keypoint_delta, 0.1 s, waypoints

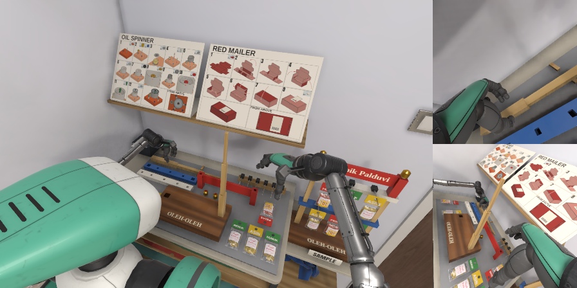R 177 500 501, -21 97 13, -32 -19 93, 96, tips 15 -12 123, 21 106 124, 4 106 125, -13 107 122, -28 104 102. L -227 771 927, 0 100 0, -37 0 -93, 38, tips 15 -21 124, 24 -73 126, 7 -73 125, -10 -40 66, -21 -39 60. Base. Camera 841, 2 59 81, 100 -3 0

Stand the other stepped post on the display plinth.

R500500500499499500500500500 L497517500505502507501500499t500500500i500501500m500500500r500500500l500500500 B500500500
